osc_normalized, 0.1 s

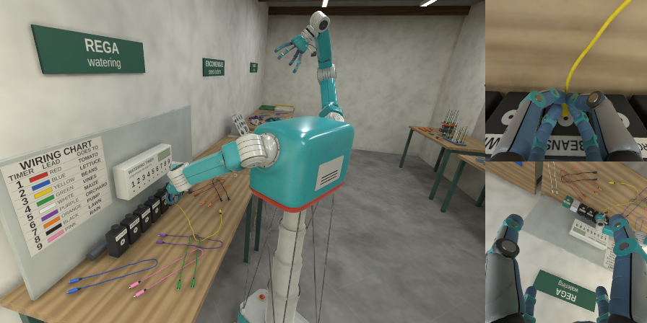R 287 -184 818, 57 28 -77, -26 95 15, 126, tips 0 -73 123, 72 0 123, 0 72 123, -72 0 123. L 570 317 69, 17 10 -98, -97 19 -15, 8, tips 0 6 121, 8 0 121, 0 -15 123, -12 0 124. Base. Camera -511 839 777, 67 -64 -36, -68 -73 5

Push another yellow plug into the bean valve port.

[0.000, 0.000, 0.000, 0.000, 0.000, 0.000, -1.00, 0.000, 0.000, 0.000, 0.000, 0.000, 0.000, 0.000, 0.000, 0.000, 0.000, 0.000, 0.000, 0.014, 0.008, -0.001, -0.002, 0.004, 0.004, 1.00, 0.000, 0.000, 0.000, 0.000, 0.000, 0.000, 0.000, 0.000, 0.000, 0.000, 0.000, 0.000, 0.000, 0.000, 0.000]
